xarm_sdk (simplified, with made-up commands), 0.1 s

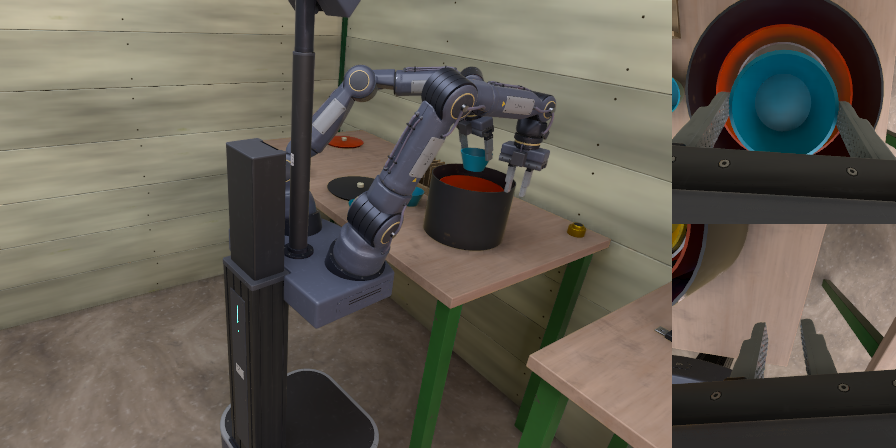R 441 -344 246, 0 0 -100, 18 -98 0, 30. L 537 -138 282, 34 -6 -94, -18 -98 0, 95. Base. Camera -677 -932 681, 58 69 -44, 78 -62 6
right.set_servo_cartesian([440.9, -343.8, 245.7, -179.8, 0.2, 10.6])
right.set_gripper_position(229)
left.set_servo_cartesian([536.8, -138.4, 281.8, -179.8, -20.0, -10.2])
left.set_gripper_position(734)
base.move(0.0, 0.0, 0.0)

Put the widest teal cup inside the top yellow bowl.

right.set_servo_cartesian([440.9, -343.8, 245.6, -179.8, 0.2, 10.6])
left.set_servo_cartesian([537.5, -140.4, 271.0, -179.8, -20.0, -10.2])
left.set_gripper_position(713)
base.move(-0.1, 0.1, 0.0)
